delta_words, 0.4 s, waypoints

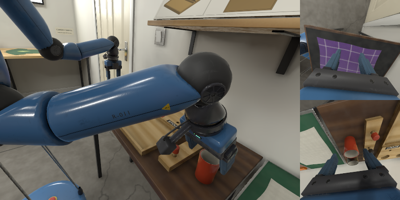R 161 253 256, 37 89 26, -58 0 81, 78. L -214 293 895, 0 100 0, 81 0 58, 56. Base. Camera 359, 3 43 90, 100 -8 0

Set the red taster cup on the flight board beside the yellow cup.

R right 28 down 17 away 23 tipaway 0 L down 1 B500500500
